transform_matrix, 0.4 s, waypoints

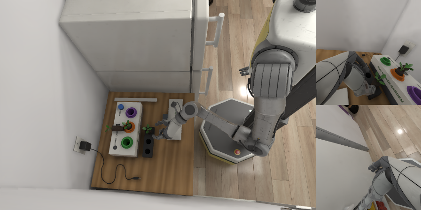R 117 -189 803, 81 51 -29, 8 -58 -81, 104, tips 9 -10 133, 25 112 135, 7 113 135, -11 113 131. L 442 429 980, 78 15 -60, 21 -98 2, 30, tips 13 -19 134, 17 -83 135, 7 -47 80, -11 -43 71. Base. Camera 182 645 2046, 27 -30 -92, -90 -41 -13
right matrix: 0.579 0.076 0.812 0.117 -0.638 -0.578 0.509 -0.189 0.508 -0.812 -0.287 0.803; gripper: 0.104; thumb: 0.009 -0.010 0.133; index: 0.025 0.112 0.135; middle: 0.007 0.113 0.135; ring: -0.011 0.113 0.131
left matrix: 0.584 0.207 0.785 0.442 0.142 -0.978 0.152 0.429 0.799 0.023 -0.601 0.980; gripper: 0.030; thumb: 0.013 -0.019 0.134; index: 0.017 -0.083 0.135; middle: 0.007 -0.047 0.080; ring: -0.011 -0.043 0.071
base: 0.000 0.000 0.000

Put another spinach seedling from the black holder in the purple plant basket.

right matrix: 0.579 0.076 0.812 0.118 -0.637 -0.579 0.509 -0.189 0.508 -0.812 -0.287 0.803
left matrix: 0.579 0.215 0.786 0.480 0.157 -0.976 0.152 0.435 0.800 0.035 -0.599 0.951; gripper: 0.025; thumb: 0.013 -0.023 0.134; index: 0.017 -0.079 0.135; ring: -0.011 -0.043 0.070
